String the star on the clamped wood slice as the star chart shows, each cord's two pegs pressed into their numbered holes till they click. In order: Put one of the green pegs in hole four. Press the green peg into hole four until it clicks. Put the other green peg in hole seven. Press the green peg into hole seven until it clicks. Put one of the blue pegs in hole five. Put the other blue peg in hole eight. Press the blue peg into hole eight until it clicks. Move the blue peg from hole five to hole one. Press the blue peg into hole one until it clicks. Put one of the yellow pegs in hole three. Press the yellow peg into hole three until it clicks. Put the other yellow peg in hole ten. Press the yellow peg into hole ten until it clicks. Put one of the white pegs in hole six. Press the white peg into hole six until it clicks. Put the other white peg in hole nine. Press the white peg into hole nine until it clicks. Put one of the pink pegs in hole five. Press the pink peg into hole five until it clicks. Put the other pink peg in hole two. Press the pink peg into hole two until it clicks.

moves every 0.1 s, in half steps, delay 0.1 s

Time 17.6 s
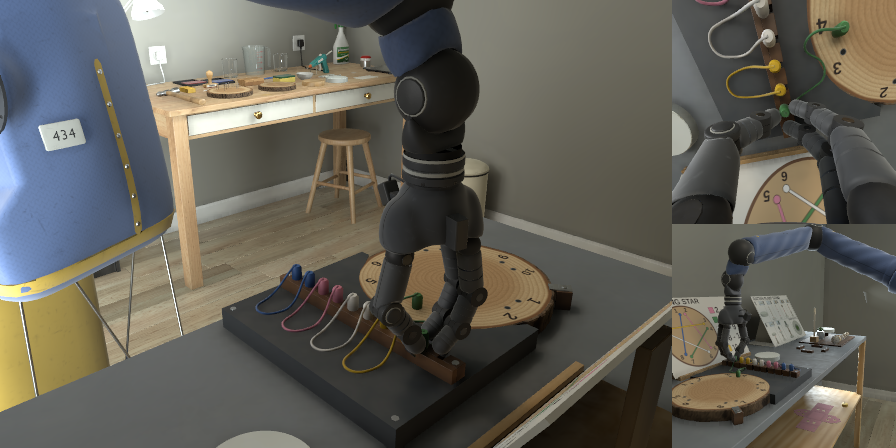C522 R523592388502600502590497544004t500485677i515516678m485508678e424475346

Rt500505498i500496498m500497498
Rt500515494i500488496m500491495
Rt500524488i500481492m500485491
Rt500524487i500479491m500485492
hold
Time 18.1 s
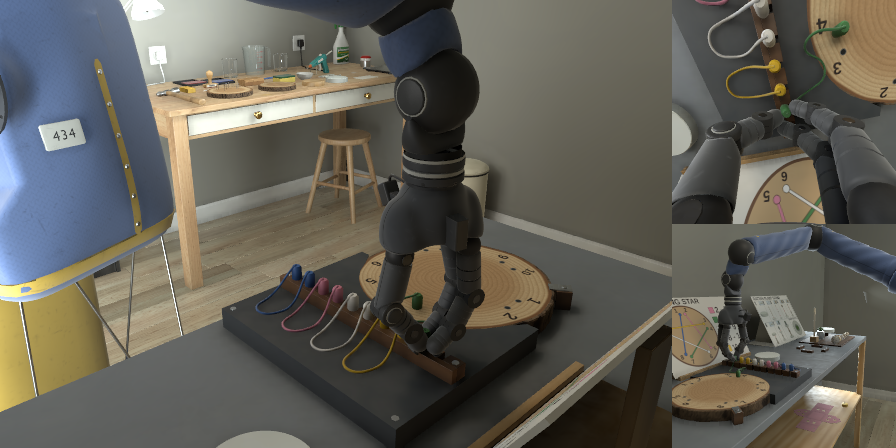C522 R523592388502600502590497544000t500489675i515516678m485500675e424475346

R499496503
R499490503
R499480503
R500462504e494482507
R500444513500498500500e494472513
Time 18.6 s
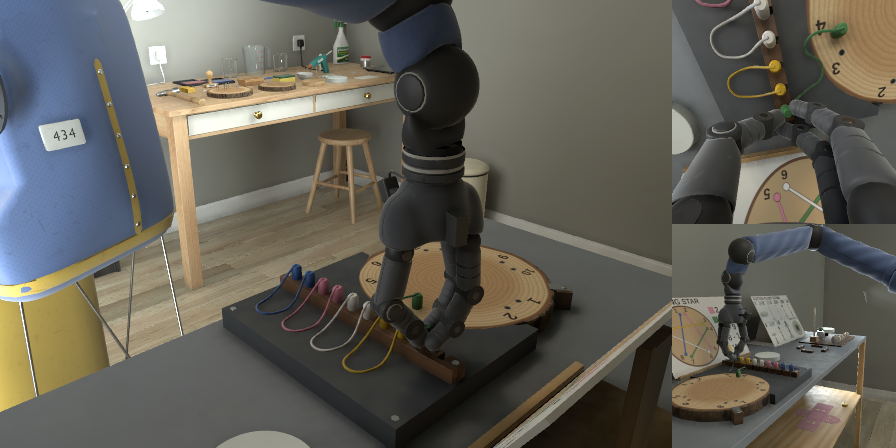C522 R523589388502600503590497544000t500490675i515516678m485499675e423472346

R506426540500482500500e503462526
R513418570502462499500e513454542
R518424596502442499500e525452557
R522442611502430499500e536458563
R524468621504424499500e549470567
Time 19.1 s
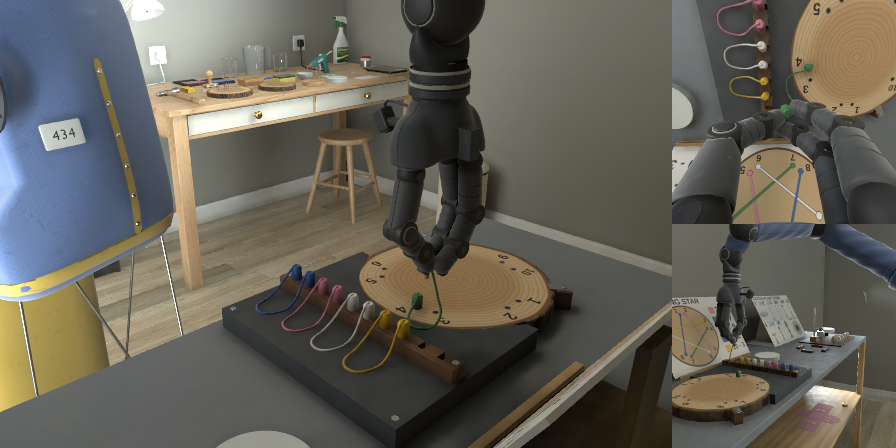C522 R526572402502600504574496567000t500490675i515516678m485499675e425462355

R525492630504420500500e556482571
R523524626504422500500e567498571
R523544624504422500500e571508572
R520550623504422500500e574512577
R520548623505422502500e571512587
